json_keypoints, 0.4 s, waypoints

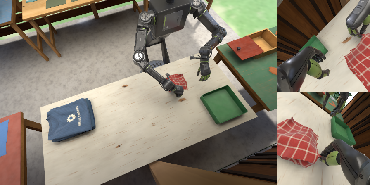R 578 -143 53, 0 1 -100, 29 96 1, 0, tips 14 39 125, 20 52 126, 4 49 126, -13 47 122, -28 49 109. L 546 70 130, 1 0 -100, -98 19 -1, 38, tips 15 -20 125, 21 -73 126, 4 -73 125, -12 -73 122, -27 -76 109. Base. Camera 953 -585 1138, -42 12 -90, 36 93 -4
{"right": {"points": [578.9, -143.4, 173.1, 575.5, -152.1, 53.0, 581.3, -132.9, 53.1], "thumb": [14.3, 38.8, 125.4], "index": [20.0, 51.9, 126.0], "middle": [3.8, 49.2, 126.3], "ring": [-12.5, 47.3, 121.8], "little": [-27.8, 48.9, 109.2]}, "left": {"points": [545.6, 69.2, 250.5, 517.8, 74.9, 130.3, 574.8, 64.1, 130.6], "thumb": [14.9, -19.9, 124.9], "index": [21.0, -73.1, 125.7], "middle": [4.1, -72.9, 125.5], "ring": [-12.2, -73.5, 121.6], "little": [-27.3, -75.8, 109.3]}, "base": [0.0, 0.0, 0.000]}

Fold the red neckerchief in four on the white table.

{"right": {"points": [578.9, -142.6, 172.8, 575.5, -151.5, 52.7, 581.3, -132.3, 52.8], "thumb": [16.8, 58.0, 118.3], "index": [19.5, 39.5, 121.0], "middle": [4.5, 42.6, 122.8], "ring": [-12.5, 47.7, 121.7], "little": [-27.8, 49.4, 109.2]}, "left": {"points": [546.1, 59.4, 248.5, 523.1, 65.2, 128.4, 570.2, 54.2, 128.7], "thumb": [14.9, -26.4, 124.4], "index": [21.0, -68.6, 125.7], "middle": [4.1, -69.4, 125.5], "ring": [-12.2, -68.4, 121.6], "little": [-27.3, -71.3, 109.3]}}
